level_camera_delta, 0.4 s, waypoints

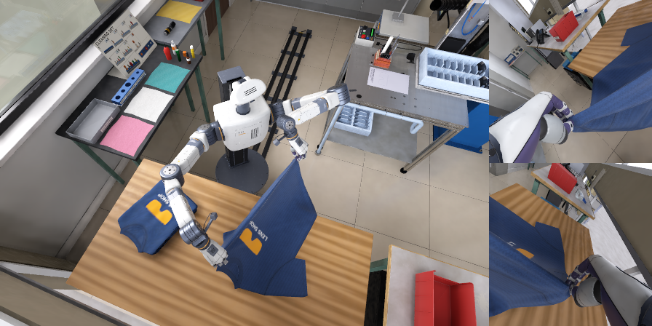R -114 1135 162, 0 100 0, 79 0 -61, 0, tips 9 52 119, 18 57 125, 4 63 127, -12 53 122, -28 55 109. L 262 1135 646, 0 100 0, -79 0 61, 0, tips 13 -52 119, 19 -60 126, 3 -57 124, -12 -52 122, -28 -54 109. Base. Camera 1333, -1 88 48, 100 1 0

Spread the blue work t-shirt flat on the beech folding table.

R499457500500500500500t511524486i502480491m501485493r500500500l500500500 L500457500t507476485i501525489m501509496r500500500l500500500 B500500500
